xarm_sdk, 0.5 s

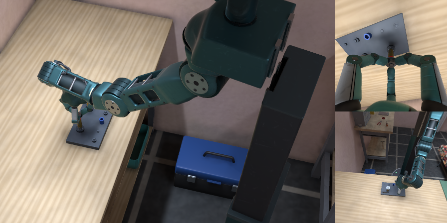R 537 -109 90, 0 0 -100, 60 80 0, 18, tips 0 -17 136, 15 9 136, -15 9 136. Base. Camera -150 828 1432, 24 -61 -75, -91 -42 5
arm.set_servo_cartesian([536.8, -108.9, 90.2, 179.9, -0.1, 143.4])
arm.set_gripper_position(106)
arm.move_thumb(0.0, -17.1, 136.1)
arm.move_index(15.4, 8.9, 136.1)
arm.move_middle(-15.4, 8.9, 136.3)
base.move(0.0, 0.0, 0.0)

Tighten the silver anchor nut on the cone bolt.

arm.set_servo_cartesian([535.4, -109.0, 90.2, 180.1, -0.2, 202.8])
arm.set_gripper_position(133)
arm.move_thumb(0.0, -19.7, 136.0)
arm.move_index(16.7, 9.7, 136.1)
arm.move_middle(-16.7, 9.7, 136.3)
base.move(-0.1, 0.0, 0.0)
